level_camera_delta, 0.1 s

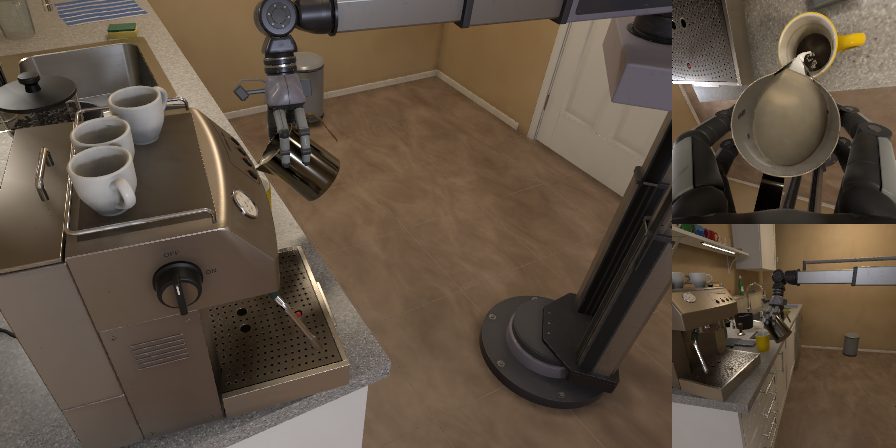R -79 545 854, 9 94 -33, -29 34 89, 87, tips 19 -50 146, 18 53 147, -18 55 147, -18 -52 147. Camera 708, 1 65 76, 100 -2 0

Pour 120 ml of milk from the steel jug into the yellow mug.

R501499500499500497485t500531496i500452490m500451491r500545491
